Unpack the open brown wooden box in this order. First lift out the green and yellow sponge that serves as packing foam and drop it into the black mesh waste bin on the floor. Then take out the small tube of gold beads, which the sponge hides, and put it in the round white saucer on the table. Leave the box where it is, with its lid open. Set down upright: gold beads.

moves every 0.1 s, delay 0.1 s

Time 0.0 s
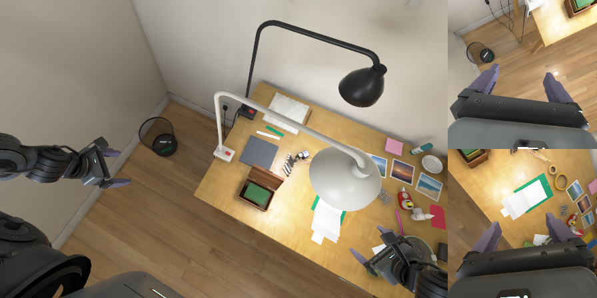C569 R604669245502591540575472560094e615575149 L414661298533592522546505411094e359529275

hold
R499502498500502500500 L507505502498496499500
R497505496499505500500 L517512504495491498500
R496508494498508500500 L528520505491486497500
R494510492499511501500 L537526508489481496500
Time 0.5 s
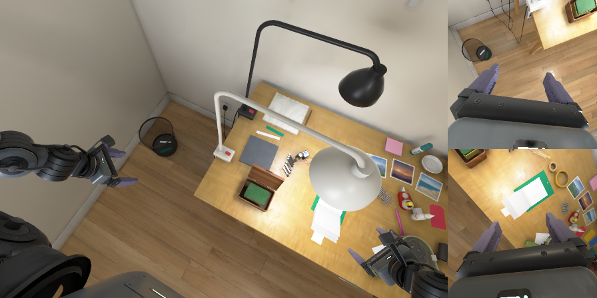C569 R603671243505592539579472555094e614576149 L421666299533592519557497418094e357538278

R494512491499512501500 L541529509488478496500
R494512490498512501500 L542529509487477496500
R493512491499512501500 L541529510487477497500
R493512491499512500500 L542529509487477497500
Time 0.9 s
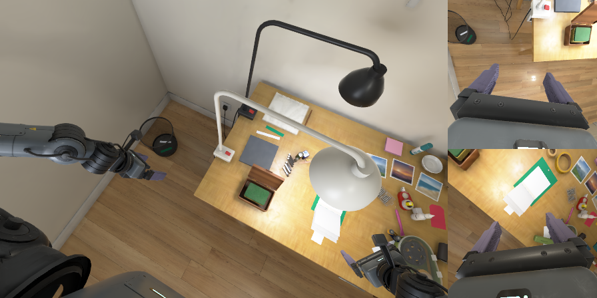C569 R600677239511593536588475540094e613579148 L439679304533594513580479444094e356569284

R494512491499512500500 L543528507487477497500
R493512491499513500500 L544527506487477498500
R493512491499513500500 L545526503487477499500
R494511491500512500496 L546525501486476499496
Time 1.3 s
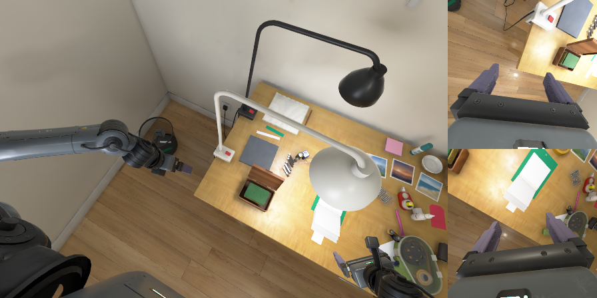C569 R597682235517593532594475522094e612585148 L458691306533594506593469480094e367599287

R494511491500512500500 L547523499486476499500
R494512491500512499492 L548521496487476500493
R493513491500512499500 L548518494487476501500
R494512491501512499485 L548516491486476501500
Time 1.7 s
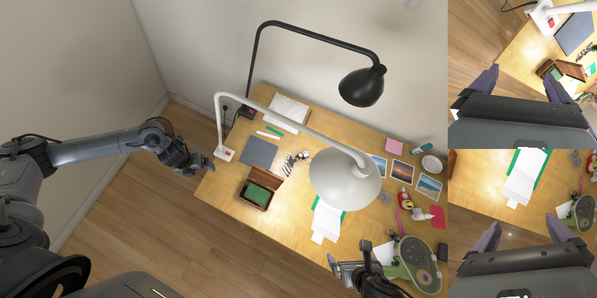C569 R595687231524593528596474504086e610590147 L479700305533594498592468522087e386618289

R494512492501512499500 L549514489487476501497
R493513492501512499486 L549513487487477501493
R493513493501513499500 L548511485487477502500
R494513493501513499480 L548509485487477503496
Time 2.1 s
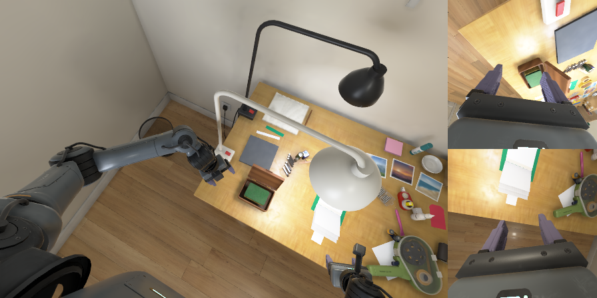C569 R592693227530592524595473486065e607596145 L501706300533594490578478558080e406630288

R494513494502512499500 L549509484488477503500
R494513495502512499484 L549508484488478503500
R495511495502510499500 L542507485489481503500
R496508497502508499500 L532505490492485503500
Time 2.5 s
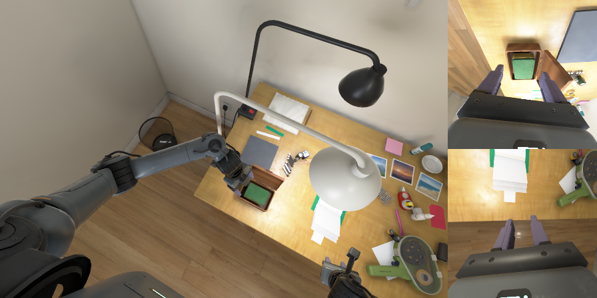C569 R589698225536591521591472468035e603602144 L522710293533593484556495583076e427636284

R497506498501505499500 L520503494495490502500
L509502497
L502501499499499500500
R500500500500500500500
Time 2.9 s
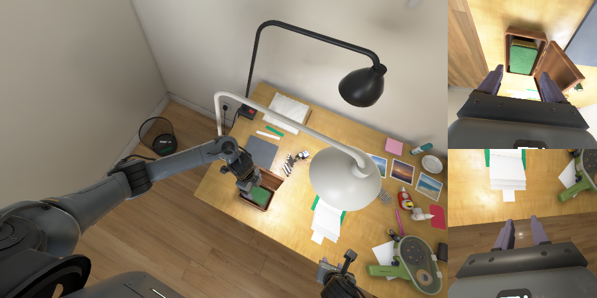C569 R589700225537591520589471464035e602603144 L527711291533593482548500588076e433637283

L500500500
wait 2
L503507498500499500500
L508519495
L510526492500499500500
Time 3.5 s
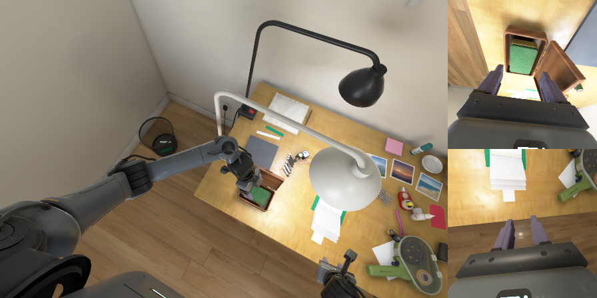C569 R589700225537591520589471464035e602603144 L528713291533593482547500588076e435637282

L510525493
L508521495
L506516497
L503510498
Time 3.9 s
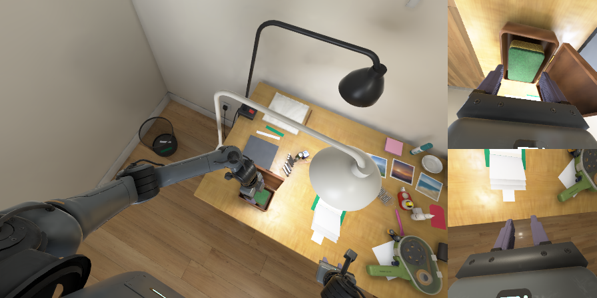C569 R589700225537591520589471464035e602603144 L532724288533593482547501588076e440638280

L501504500
hold
L500499500501500500464
L500500500
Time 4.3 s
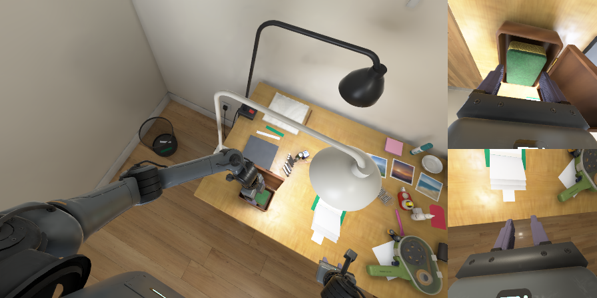C569 R589700225537591520589471464035e602603144 L533725288533593482547500588076e440638280

hold
hold
hold
hold
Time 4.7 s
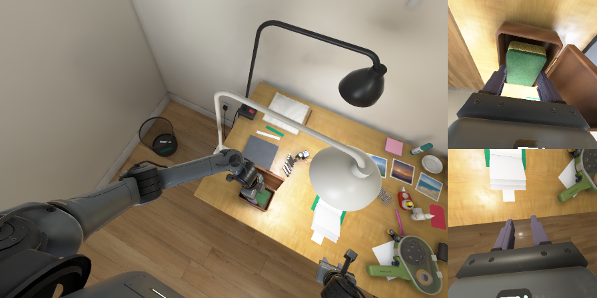C569 R589700225537591520589471464035e602603144 L533725288533593483547500588052e440638280

hold
hold
hold
hold
L500489500
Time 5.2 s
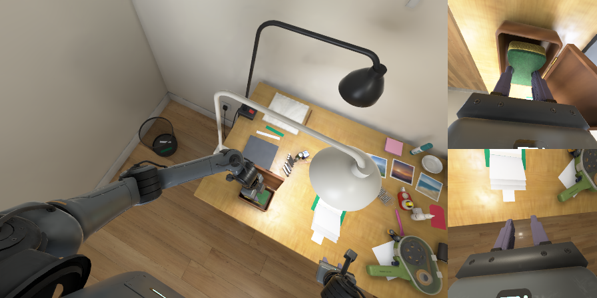C569 R589700225537591520589471464035e602603144 L533725288533593483547500588042e440638280

L499477500
L494468500501499500500
L486466500503499500500
L470476501506497499500
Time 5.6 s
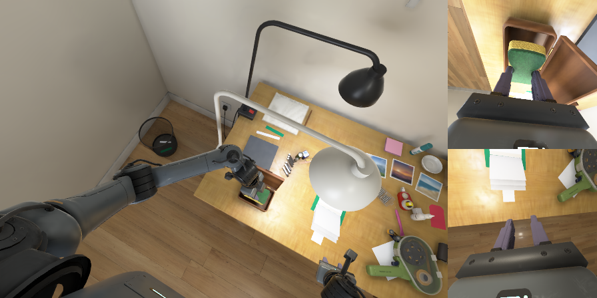C569 R589700225537591520589471464035e602603144 L530713288533593485546498589041e434638280

L455490502509496498500
L445499500511496499500
L445500500512496499500
L447500500511495498500
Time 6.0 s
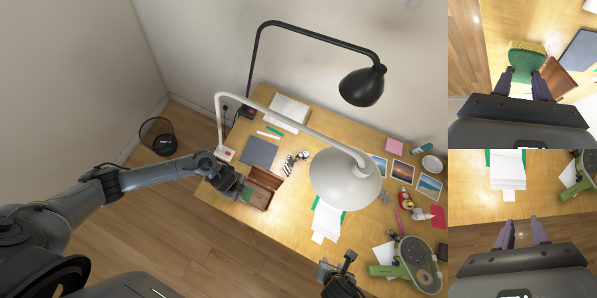C569 R589700225537591520589472464035e602603144 L508710288535593503540482590041e407637277

L448500501511495497500
L455500501510496498500
L466500501507497499500
L483500501504499499500
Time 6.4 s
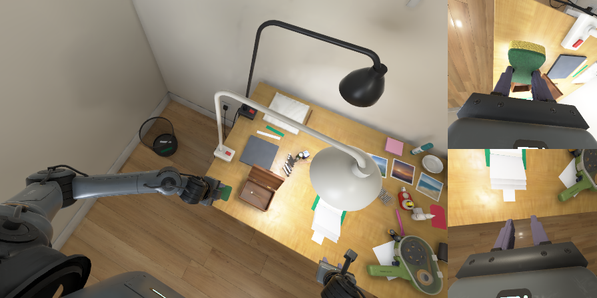C569 R588700225537591520589472464035e602603144 L490710288537591516534470589041e388630275

L495500500
L500500500
hold
hold
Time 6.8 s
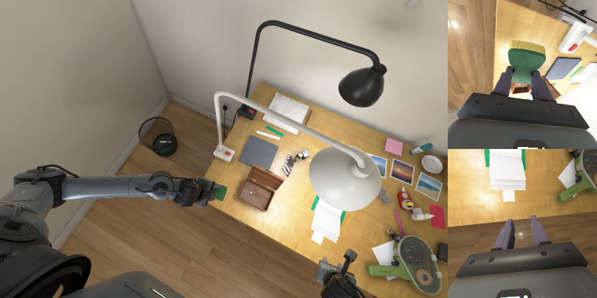C569 R589700225537591520589471464035e602603144 L487710288538591519534468588041e383627274

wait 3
B502504499
B505510497
B509519494
B513527491
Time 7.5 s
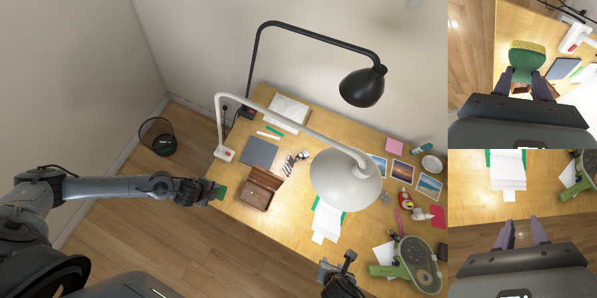C569 R589700224537591520589471464035e601603145 L488710288538591519534468588041e383627276

B516534489
B519541487
B522547485
L499500501 B525551483
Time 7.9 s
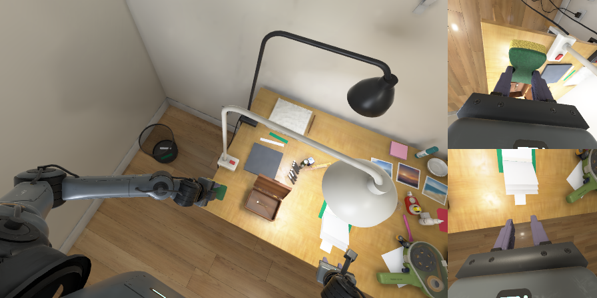C569 R589700224537591520589471464035e600603146 L488710288538591519534468588041e382627277

B527555482
B529559481
B530561480
B531562480
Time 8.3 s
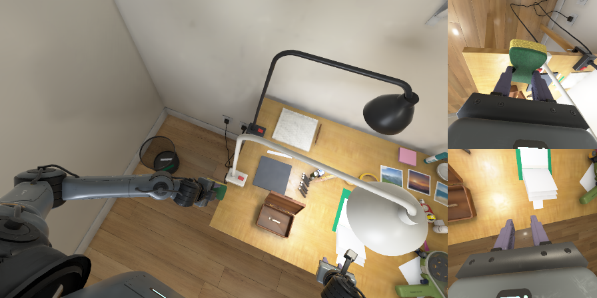C569 R589700225537591520589472464035e599603146 L487710288538591519534468588041e382627278

B530562480
B529560481
B529558481
B528555482
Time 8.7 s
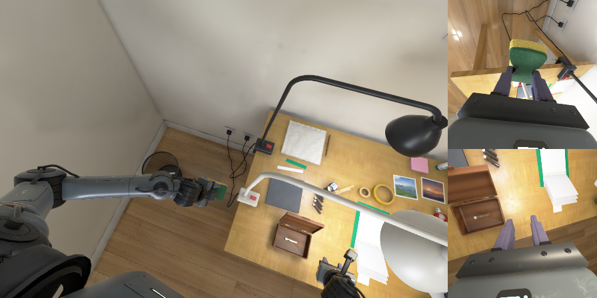C569 R588700225537591520589472464035e600603146 L487710288538591519534468588041e382627278

B525552483
B522547485
B519541487
B516534489
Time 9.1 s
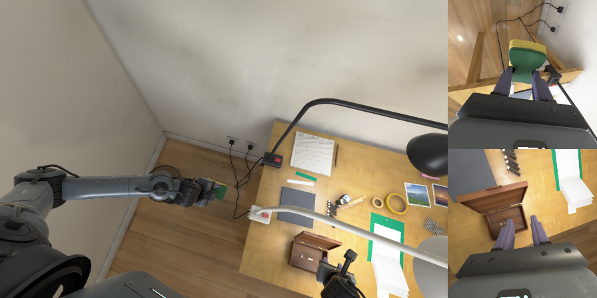C569 R588700225537591520589472464035e601603146 L487710288538591519534468588041e382627276

B513526491
B510519494
B506511496
hold
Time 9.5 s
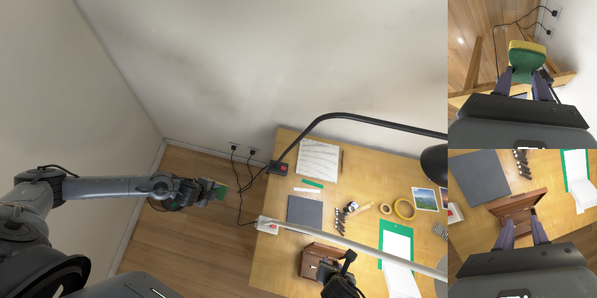C569 R589700225537591520589471464035e602603144 L487710288538591519534468588041e383627274

hold
hold
hold
hold
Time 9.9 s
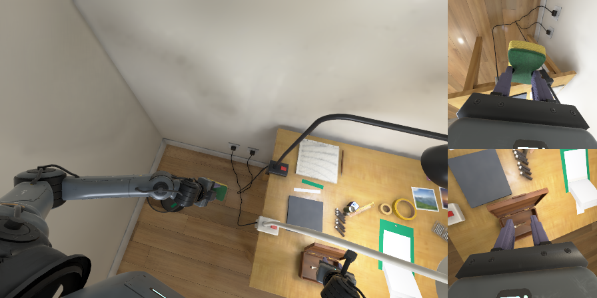C569 R589700225537591520589471464035e602603144 L487710288538591519534468588041e383627274

hold
hold
R500503500e500503500 L500503500e500503500
R500511500e500511500 L500511500e500511500
R500518500e500518500 L500518500e500518500
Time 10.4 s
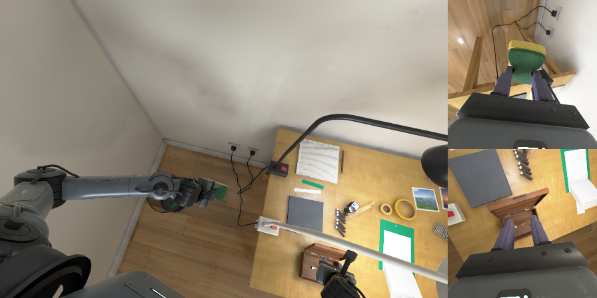C569 R589700225537591520589471464035e602604144 L487710288538591519534468588041e383628274

R500521500e500521500 L500521500e500521500
R500520500e500520500 L500520500e500521500
R500515500e500516500 L500515500e499516500
R500507500 L500507500e499508500
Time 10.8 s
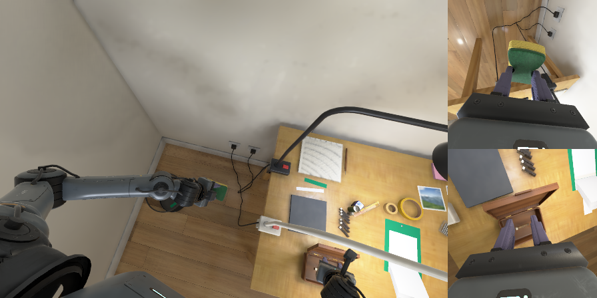C569 R589700225537591520589471464035e602604144 L488710288538591519534468588041e383628274

hold
R500500500
hold
hold
R500500499501505501500 L491509502501500502500
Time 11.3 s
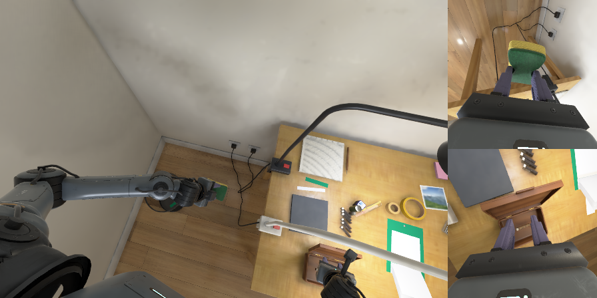C569 R589700225537591520589471464035e602603144 L487710288538591519534468588041e383627274

R499500498502510502500 L481519505501499503500
R497501497502514503500 L471529508501499504500
R497501496503516503500 L466534509502499505500
R498500496503518503500 L464536509503498506500
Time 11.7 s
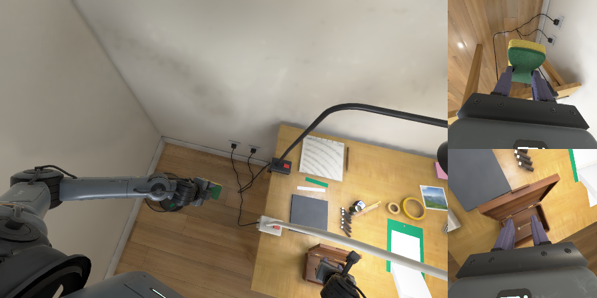C569 R588700224537591517583476449035e599607142 L478719291533592521534468588041e381626273

R498500495503518503500 L464536509503498506500
R497502496503518503500 L463535510502499506500
R498502496503518502497 L462534510502499506500
R498502497503518502500 L461532509503498507500
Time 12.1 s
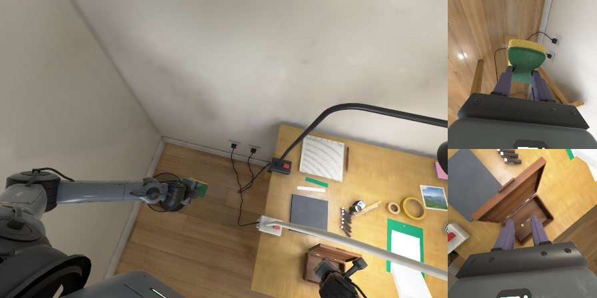C569 R587700222537592511566482427035e589614138 L462735295524594525536468588041e380626271

R498502497503518501500 L461531507503498507500
R498502497504519501500 L460531508502499506500
R498502497504519501500 L459530508502499506500
R498503496503518501500 L459529508503498506500
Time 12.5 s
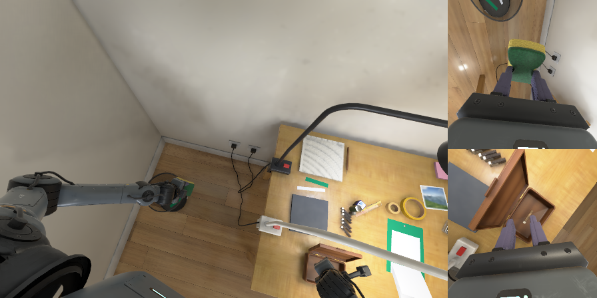C569 R586701220537593505544488411032e579621135 L445749299514595528537468587041e381628269

R498503497503518501500 L458529507503498506500
R498503497503518500500 L458528508503499506500
R498503498503518500500 L458527508503499506500
R499503498503518500500 L458527507502499506500
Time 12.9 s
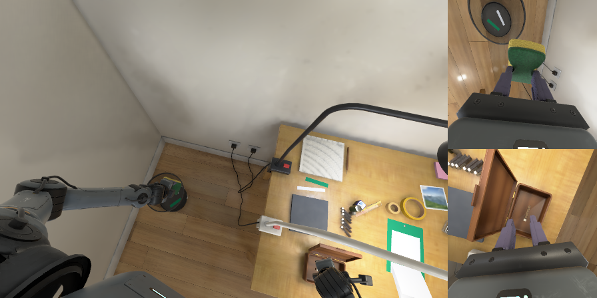C569 R585703219537593499517493402032e572625135 L426762302505594533538468587041e384631267

R498503497503518499497 L457527507502498506500
R498503497503518499500 L457527507503498506500
R499502497503518499500 L460526507503498506500
R498502498503515499497 L467522506502499505500
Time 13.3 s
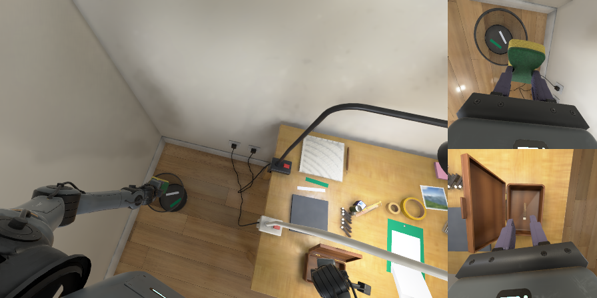C569 R584704218536593494490497401032e568628135 L407774305496593536538468587041e394638263

R499502499502510499500 L475515505501499504500
R501501499501505500500 L486508502
R500501499500502500500 L493503501501500501500
hold
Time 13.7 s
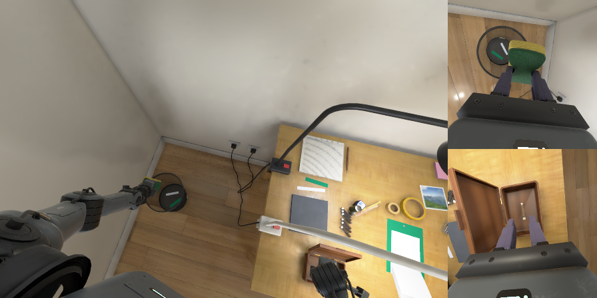C569 R584705217536593491476500403029e567628136 L398780306492592538539468587041e403642262

hold
hold
hold
R502507499 L500500500500500500540
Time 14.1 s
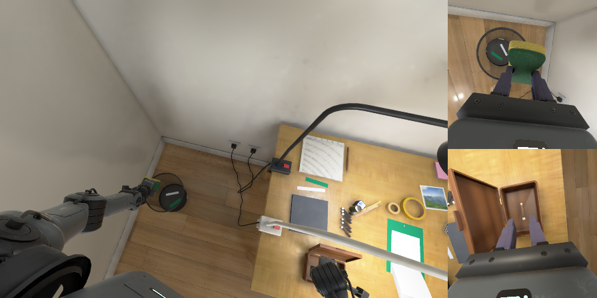C569 R584705217536593491476500403029e567628136 L398780306491592538539468586041e403642262

R505516499500501500497 L500500500500500500540
R508523499 L501500500500500500540
R509526498 L500500500500500500540
R508524498 L500500500500500500530
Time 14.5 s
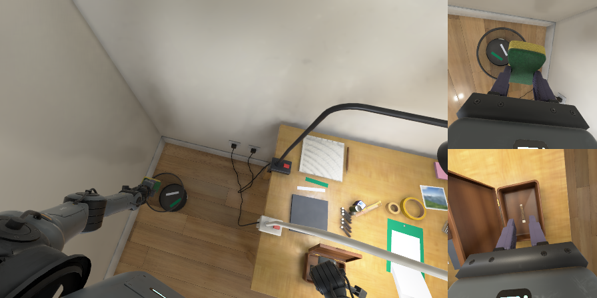C569 R587712217536593490475500403029e572628139 L398780306491592538539468586061e403642262

R506517498
R503509499e500501501 L500500500
R501504500
hold
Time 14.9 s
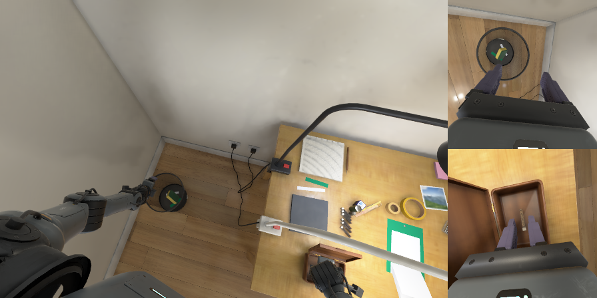C569 R589719216536593490475500403026e573628140 L398780306491592538539468586084e403642262

hold
hold
R500500500
hold
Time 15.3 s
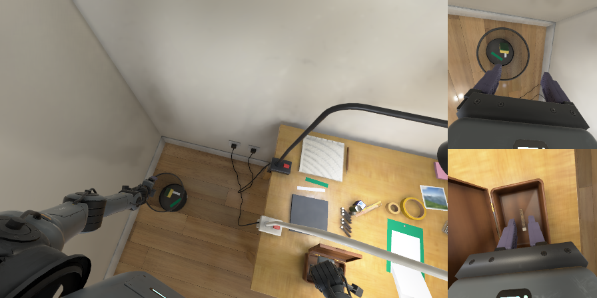C569 R589719216536593491475500403026e573628140 L398780306491592538539468586084e403642262

hold
hold
hold
R502505499500500500491
R504510498
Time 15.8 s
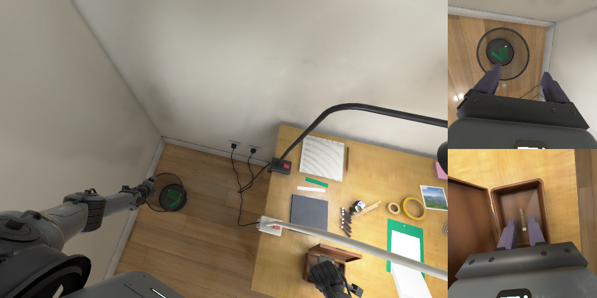C569 R589719216536593491475500403026e573628140 L398780306491592538539468586084e403642262

R505510498
R503507499
R501504499
hold
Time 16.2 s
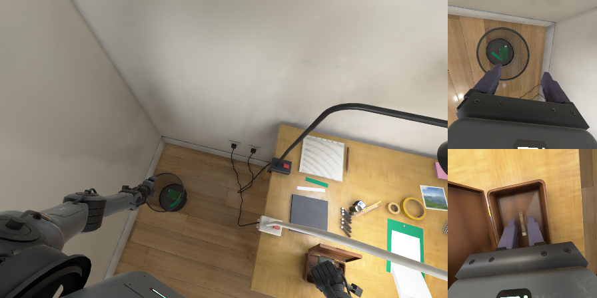C569 R590723215536593490475500403017e574628141 L398780306491592538539468586084e403642262

hold
R500500501500500500490
hold
R500500500
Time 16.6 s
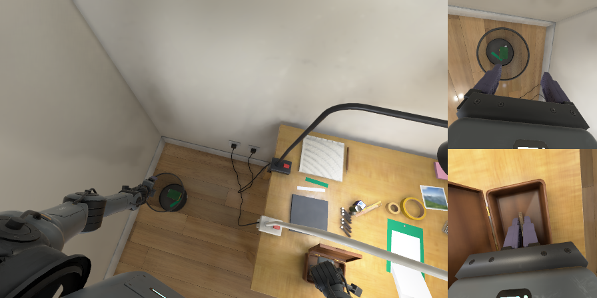C569 R590723215536593490475500403007e574629141 L398780306491592538539468586084e403642262

hold
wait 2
R500489500
R501477500
R504468498
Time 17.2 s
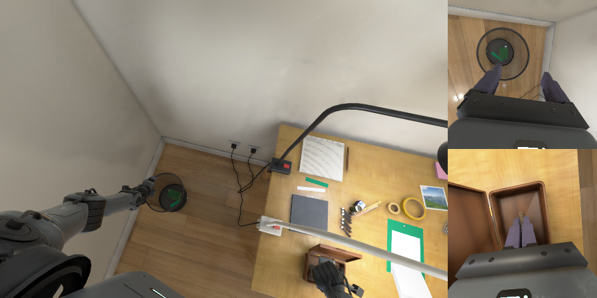C569 R591718215536593491475500403007e572628139 L398780306491592538539468586084e403642262

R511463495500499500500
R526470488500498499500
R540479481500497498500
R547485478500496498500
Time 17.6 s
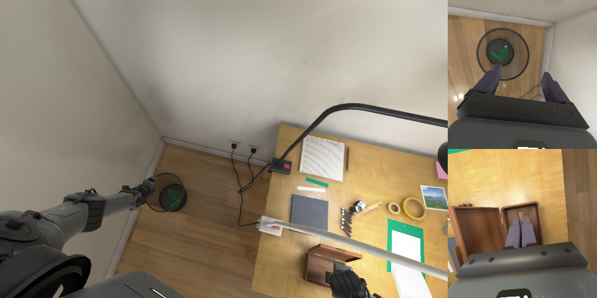C569 R601705211537592492478500402007e562627132 L398780306491592538539468586084e403642262

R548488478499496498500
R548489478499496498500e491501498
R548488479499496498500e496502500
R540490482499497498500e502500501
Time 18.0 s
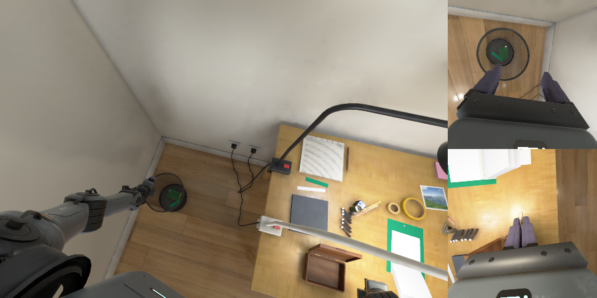C569 R622700201540591494484500401007e558628131 L398780307491592538539468586084e403642262

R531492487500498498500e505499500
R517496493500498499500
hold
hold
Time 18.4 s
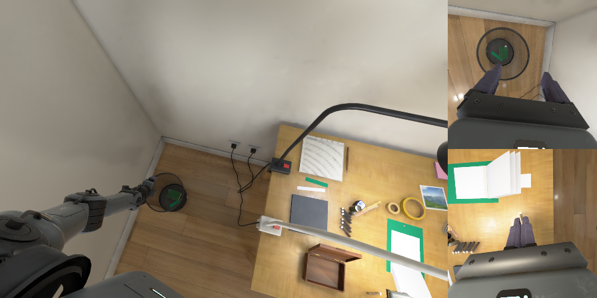C569 R631698198542591495487500401005e559628131 L398780306491592538539468586084e403642262

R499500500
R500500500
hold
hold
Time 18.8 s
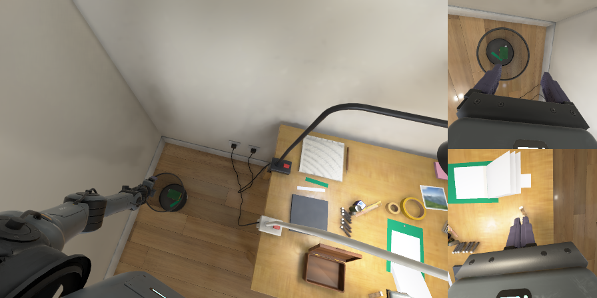C569 R631698198542591494487500401005e559628131 L398780306491592538539468586084e403642262

R499505501500498496527
R497511502500496492500
R495516501500495489500
R493518501500494487500
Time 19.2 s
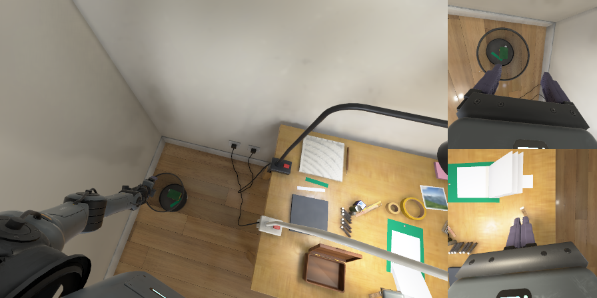C569 R630702198551586496492501400005e572616125 L398780306491592538539468586084e403642262

R494520498500494486500
R497521496499495486500e531495522
R501522497499496487500e507517521
R503524498499497491500
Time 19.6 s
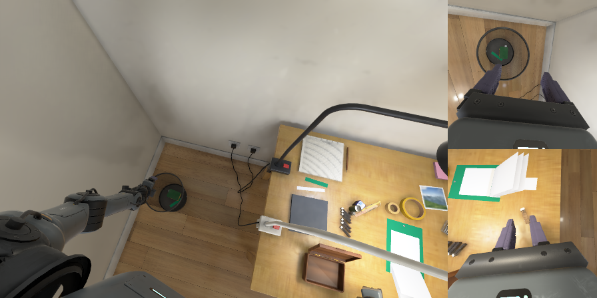C569 R629712197567574500500500400032e586611132 L398780306491592538539468586084e403642262

R507522500500498495500
R509516501
R506511500
R502506500
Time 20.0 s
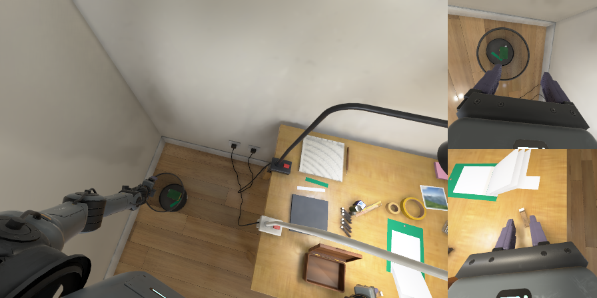C569 R632719197571571501502500400032e584617136 L398780306491592538539468586084e403642262

R501502500
hold
hold
hold
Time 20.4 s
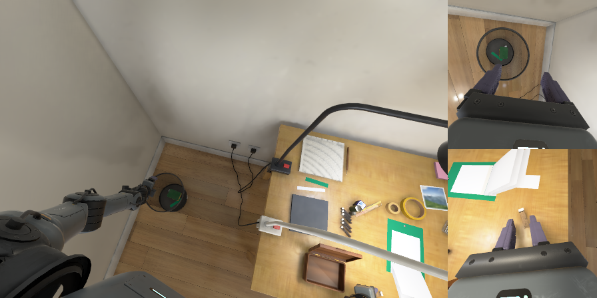C569 R632719197571571501502500400032e584617136 L398780306491592538539468586084e403642262

R501502499500495500500
R504503498500490500497
R506505496500489500500
R506506497500490500500
